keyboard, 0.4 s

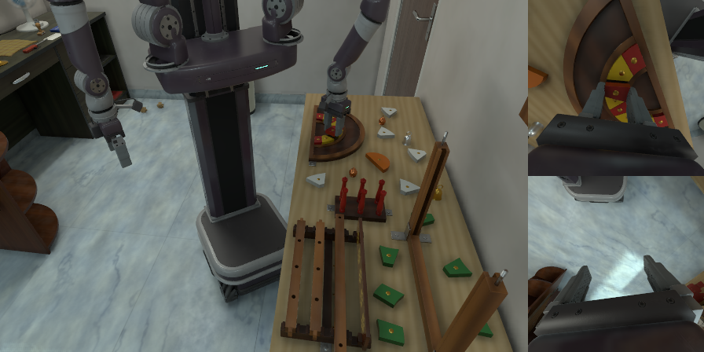R -445 588 815, 0 100 0, 59 0 -81, 94. L 217 692 1061, 0 100 0, -67 0 74, 40. Base. Camera 745, -3 65 76, 100 4 0

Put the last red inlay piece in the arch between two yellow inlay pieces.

L> a2 f12 w3 j1 x5
